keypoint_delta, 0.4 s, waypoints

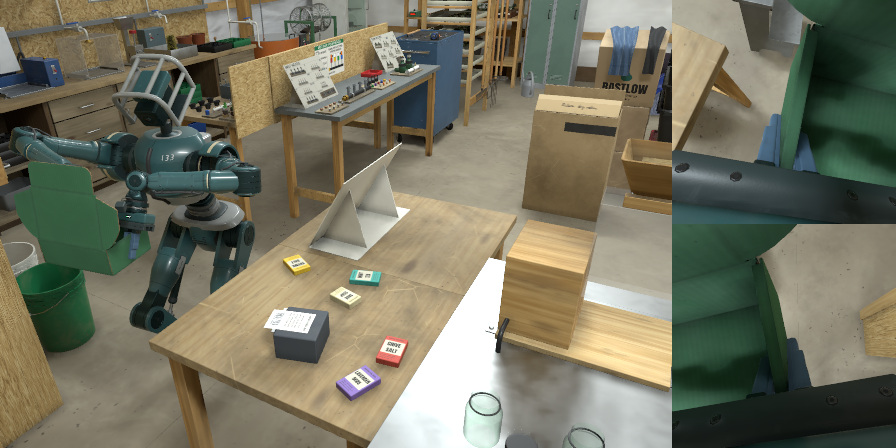R -847 738 1365, -18 86 -48, -94 0 35, 9. L -619 739 1287, -17 87 -46, -94 0 35, 9. Base. Camera 1696, -2 46 89, 100 4 0

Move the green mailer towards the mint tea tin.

R497500501495499501504499498 L502499499505500499496500502 B549502530
